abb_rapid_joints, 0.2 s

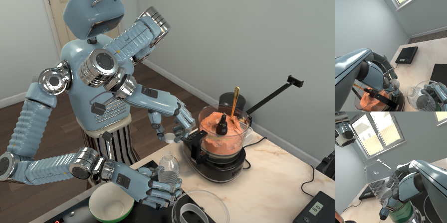R joints 28 47 -19 115 56 -37 72, 563 -55 1116, -1 92 -40, 100 4 5, 58, tips 16 48 128, 25 122 127, 7 123 128, -11 123 122, -28 118 106. L joints 132 16 -99 61 93 -105 110, 553 -48 1269, -1 0 -100, -63 -78 1, 22, tips 16 -72 128, 25 -110 127, 6 -111 128, -11 -106 122, -28 -108 106. Torso joints 450. Camera 932 -358 1712, -62 50 -60, 63 78 0
T_ROB_R: MoveAbsJ [27.8,46.6,-18.8,114.8,56.0,-36.7,71.8], vmax, fine, tool0;
T_ROB_R: g_MoveTo 58.4;
T_ROB_R: Set_thumb [16.1,47.8,128.1];
T_ROB_R: Set_index [24.7,122.3,127.4];
T_ROB_R: Set_middle [6.9,123.2,127.7];
T_ROB_R: Set_ring [-11.4,122.8,122.4];
T_ROB_R: Set_little [-27.6,118.1,106.4];
T_ROB_L: MoveAbsJ [132.3,16.4,-99.3,61.4,93.2,-104.9,110.5], vmax, fine, tool0;
T_ROB_L: g_MoveTo 22.4;
T_ROB_L: Set_thumb [16.4,-71.6,128.1];
T_ROB_L: Set_index [24.5,-109.6,127.2];
T_ROB_L: Set_middle [6.1,-111.4,127.6];
T_ROB_L: Set_ring [-11.1,-105.8,122.4];
T_ROB_L: Set_little [-27.7,-108.0,106.0];
Set_torso [449.9];

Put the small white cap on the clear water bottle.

T_ROB_R: MoveAbsJ [27.8,46.6,-18.9,114.7,56.0,-36.6,71.7], vmax, fine, tool0;
T_ROB_R: g_MoveTo 43.6;
T_ROB_R: Set_thumb [16.1,58.9,128.1];
T_ROB_R: Set_index [24.3,111.5,126.4];
T_ROB_R: Set_middle [6.8,116.1,126.5];
T_ROB_R: Set_ring [-11.2,121.1,122.2];
T_ROB_R: Set_little [-27.5,117.9,106.4];
T_ROB_L: MoveAbsJ [130.7,9.8,-101.9,50.5,94.1,-106.8,110.6], vmax, fine, tool0;
T_ROB_L: g_MoveTo 7.3;
T_ROB_L: Set_thumb [17.1,-78.3,126.4];
T_ROB_L: Set_index [23.8,-104.5,126.3];
T_ROB_L: Set_middle [6.1,-107.6,126.6];
T_ROB_L: Set_ring [-11.1,-105.6,122.4];
T_ROB_L: Set_little [-27.6,-108.3,106.0];
